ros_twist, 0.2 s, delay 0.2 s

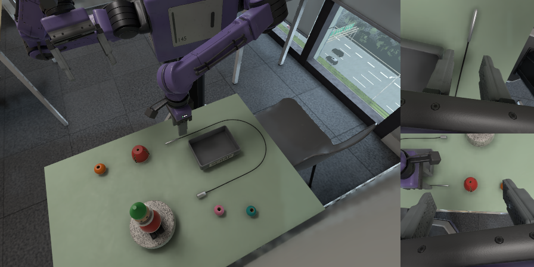R 355 -357 311, 64 14 -75, 27 -96 5, 94. L 439 -181 70, 4 -6 -100, -99 -13 -3, 37. Base. Camera 845 -249 672, -50 17 -85, 35 94 -2

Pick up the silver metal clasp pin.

right_twist: {linear: {x: 0.000, y: 0.000, z: 0.000}, angular: {x: 0.00, y: 0.00, z: 0.00}}
right_gripper: {position: 0.094}
left_twist: {linear: {x: -0.003, y: -0.004, z: 0.001}, angular: {x: 0.02, y: 0.00, z: -0.01}}
left_gripper: {position: 0.037}
cmd_vel: {linear: {x: 0.000, y: 0.000}, angular: {z: 0.00}}
